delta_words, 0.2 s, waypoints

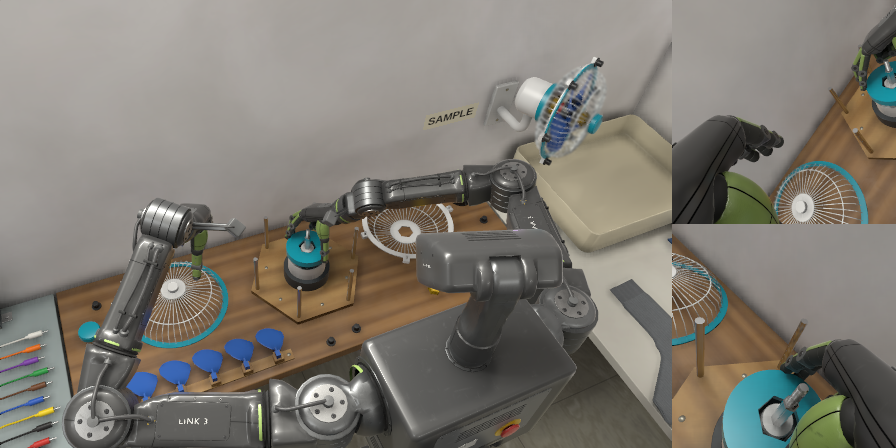R -3 1103 884, -20 95 -23, -76 0 65, 93, tips 15 -8 124, 24 100 126, 6 101 125, -10 42 56, -22 42 51. L -202 907 710, 0 100 0, -1 0 -100, 96, tips 15 12 123, 21 -106 124, 4 -106 125, -13 -107 122, -28 -104 102. Base. Camera 1222, 4 76 65, 100 -6 0

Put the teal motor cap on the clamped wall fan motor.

R down 5 close 15t500523503i499488502m500488500r500500500l500500500 L right 0 B500500500
